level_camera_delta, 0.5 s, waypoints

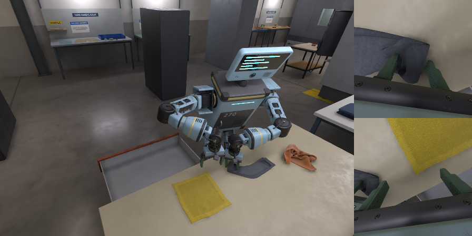R 222 823 776, 0 100 0, -98 0 -17, 110. L 380 921 847, 7 100 -3, -92 8 39, 59. Base. Camera 1756, 1 54 84, 100 -2 0

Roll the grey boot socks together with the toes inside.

R499500499500500501501 L502508504501500501468 B500500500
